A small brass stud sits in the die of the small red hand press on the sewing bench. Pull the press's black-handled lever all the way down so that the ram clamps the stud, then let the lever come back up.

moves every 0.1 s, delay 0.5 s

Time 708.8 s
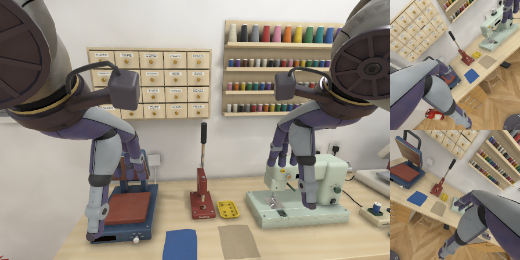C516 R543541324500600500506500600105t516488636i528615637m505616638r482616634 L472542310500600500493500400105t517512636i528385637m506384638r482384634

hold
Rt506503501i500504498m500501500
Rt532523502i502516493m500513498r500505499
Rt558559490i504532480m500532491r498519493
Rt554589467i504538471m500545480r497532484
Rt529580460i503526478m500540475r497533479
Rt502551471m500523480r497527478
Rt497520486i501507491m500512487r498517483
Rt494511494
Rt496506497i500501498m500501500r500501498
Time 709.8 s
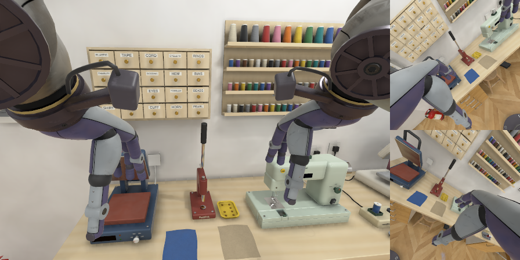C516 R543541324500600500506500600104t551511637i530632629m505630636r482623632 L472542310500600500493500400105t517512636i528385637m506384638r482384634

R499501503501499501500i500500499m500500501r500500499
R498502508502497502500m500500499
R496504517503493504500i500499502r500499502
R493507526505489506500t498501500i500497504m500499500r500497505
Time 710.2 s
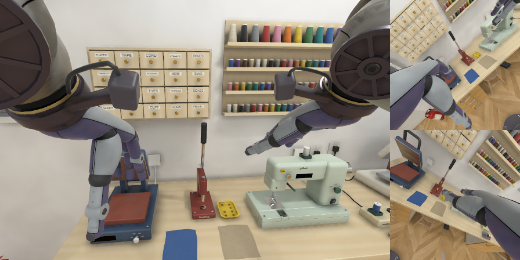C516 R543541324500600500507500600057t580591598i533658606m505671610r478660606 L472542310500600500493500400105t517512636i528385637m505384638r482384634

R491509532507488507500i499495506m500497504r501495507
R490510536509488507500t498502499i499494507m500494508r501493508
R490511539511488508500t497502499i499493508m500492509
R490511539512488508500t497502499i499491509m500491509r501493507
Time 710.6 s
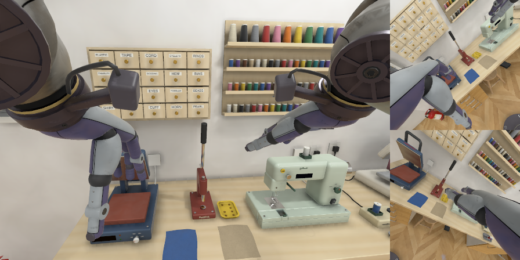C516 R543542326499600501505499600053t576597595i534660603m506672608r478662603 L472542310500600500493500400105t517512636i528385637m505384638r482384634

R490511539513490507500t497502499m500493507r501493506
R489511539514491507500t496503499i499492506m500490509r501492507
R489512539515492507500t496503499i499494505r501494505
R490512539515494506500t496502499i499494505m500493505r501494505
